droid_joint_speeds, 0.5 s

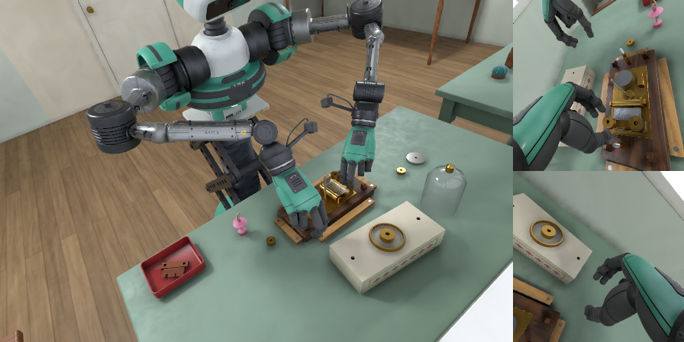R joints 108 42 -103 96 63 -65 65, 613 -148 130, -1 -1 -100, 100 -6 -1, 45, tips 15 17 125, 23 77 125, 6 77 125, -10 40 66, -22 39 60. L joints 108 42 -110 96 102 -39 -11, 545 60 88, 0 0 -100, -50 86 0, 29, tips 16 -24 124, 24 -69 126, 6 -68 125, -10 -42 57, -22 -41 52. Torso joints 219. Base. Camera 966 -426 674, -68 35 -64, 56 81 -16

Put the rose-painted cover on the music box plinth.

[-0.14, -0.82, 0.04, -0.98, 0.08, 0.04, -0.07, 0.57, 0.001, 0.004, -0.001, 0.000, -0.006, 0.000, 0.000, -0.005, -0.001, 0.000, 0.000, 0.000, 0.000, 0.000, 0.000, 0.35, 0.31, -0.25, 0.33, -0.50, -0.02, 0.98, 0.69, -0.001, -0.003, 0.000, 0.000, 0.000, 0.000, 0.000, 0.002, 0.000, 0.000, 0.005, 0.008, 0.001, 0.003, 0.013, -0.002, 0.000, 0.000, 0.000]
